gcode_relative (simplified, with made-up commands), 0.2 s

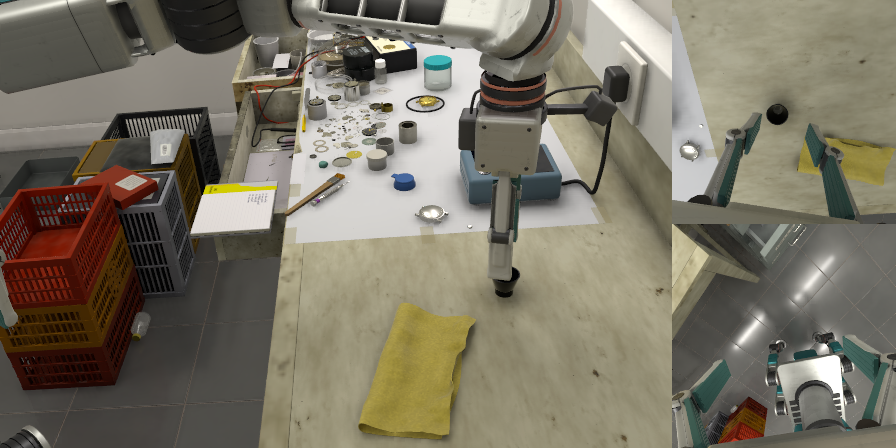R 491 58 195, 0 0 -100, 0 -100 0, 144. L 721 585 77, 0 0 -100, 34 -94 0, 63. Camera 1000 -33 559, -54 64 -55, 80 60 -8

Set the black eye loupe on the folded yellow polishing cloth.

T1 G91 G1 X0.0 Y0.0 Z0.0 A0.0 B0.0 C0.0 S143.8
T2 G91 G1 X-1.4 Y9.0 Z-6.8 A0.0 B0.0 C0.2 S63.4
